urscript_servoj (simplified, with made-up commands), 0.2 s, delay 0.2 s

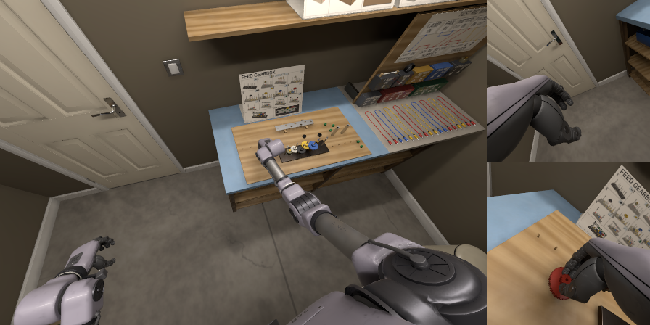R joints 26 9 53 -1 -43 14, 615 -380 34, 0 0 -100, 97 -26 0, 14, tips 15 29 124, 21 58 125, 5 58 125, -11 40 65, -27 38 59. L joints -9 36 122 26 -72 19, 441 389 206, 0 0 -100, -100 0 0, 44, tips 15 -18 124, 23 -76 126, 5 -76 125, -13 -76 122, -34 -77 109. Torso joints 797. Base. Head -29 62. Camera 216 -32 871, 41 -23 -88, -49 -87 0
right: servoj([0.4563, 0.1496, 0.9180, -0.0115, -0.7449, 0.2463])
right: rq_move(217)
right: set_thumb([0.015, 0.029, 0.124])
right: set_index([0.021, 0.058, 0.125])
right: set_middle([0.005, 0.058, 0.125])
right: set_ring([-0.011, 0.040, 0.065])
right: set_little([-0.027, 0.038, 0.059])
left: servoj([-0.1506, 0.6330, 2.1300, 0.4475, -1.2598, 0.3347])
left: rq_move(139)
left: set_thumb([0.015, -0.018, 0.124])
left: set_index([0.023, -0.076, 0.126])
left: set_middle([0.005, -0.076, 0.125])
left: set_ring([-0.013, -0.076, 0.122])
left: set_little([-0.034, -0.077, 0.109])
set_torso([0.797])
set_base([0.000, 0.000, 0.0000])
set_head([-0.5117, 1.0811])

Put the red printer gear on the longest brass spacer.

right: servoj([0.4411, 0.1549, 0.9800, -0.0042, -0.7939, 0.2431])
right: rq_move(254)
right: set_thumb([0.018, 0.055, 0.115])
right: set_index([0.020, 0.048, 0.121])
right: set_middle([0.005, 0.050, 0.121])
right: set_ring([-0.011, 0.040, 0.060])
right: set_little([-0.027, 0.038, 0.056])
left: servoj([-0.1499, 0.6319, 2.1302, 0.4471, -1.2607, 0.3343])
left: rq_move(138)
left: set_thumb([0.014, -0.017, 0.124])
left: set_index([0.024, -0.076, 0.126])
left: set_ring([-0.014, -0.076, 0.122])
left: set_little([-0.035, -0.077, 0.109])
set_head([-0.5104, 1.0789])
